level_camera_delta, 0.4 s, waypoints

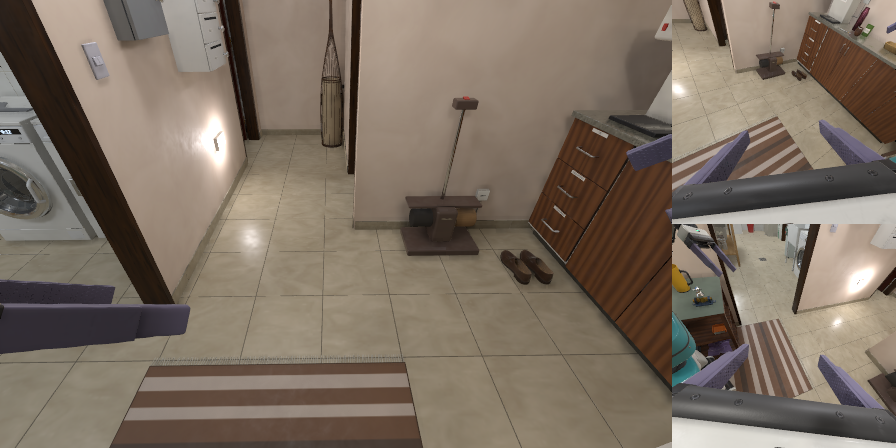R 326 145 270, -66 68 33, 44 0 90, 128. L -199 239 192, 50 67 54, 85 -29 -43, 128. Base. Head -25 36. Camera 601, 0 59 81, 100 0 0

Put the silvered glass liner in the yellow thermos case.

R499500500500500500500 L499500500 B512501632
